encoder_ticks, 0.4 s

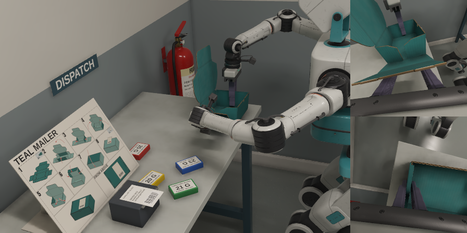R joints 102 24 -105 86 -77 77 -126, 504 -86 829, 1 7 -100, -10 99 7, 14. L joints 83 69 -93 98 -42 55 -82, 475 190 859, 11 -80 -59, -99 -5 -12, 66. Torso joints 251. Base. Camera -100 1562 1698, 43 -78 -47, -89 -44 -9
3209,2322,853,3030,1175,2928,610,14,2997,2836,987,3163,1573,2674,1113,66,251,0,0,2048

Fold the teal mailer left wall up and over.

3222,2279,831,3011,1178,2948,621,0,3024,2807,977,3184,1550,2661,1045,66,250,0,0,2048
